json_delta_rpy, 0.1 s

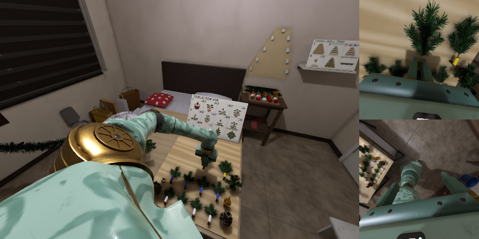R 338 -236 543, 0 0 -100, 0 -100 0, 110. L 439 392 81, 1 -1 -100, 54 -84 1, 11. Base. Head 59 36. Camera 78 74 731, 42 69 -59, 85 -52 0

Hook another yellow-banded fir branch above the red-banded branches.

{"left": {"position": {"x": -16.3, "y": 15.9, "z": 14.3}, "rotation": {"roll": 0.3, "pitch": -0.3, "yaw": -7.2}, "grip": 0.00}}
